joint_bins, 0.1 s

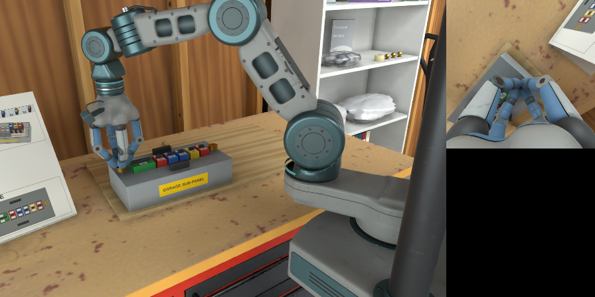R joints -25 -14 28 81 0 72 45, 549 345 113, 0 0 -100, 99 -11 0, 5, tips 0 -12 158, 13 0 158, 0 13 158, -13 0 158. Torso joints 578. Base. Camera -246 622 476, 75 -54 -39, -59 -81 -1

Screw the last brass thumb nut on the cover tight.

132 122 130 125 127 129 87 6 128 128 128 128 128 128 128 128 128 128 128 128 128 128 128 128
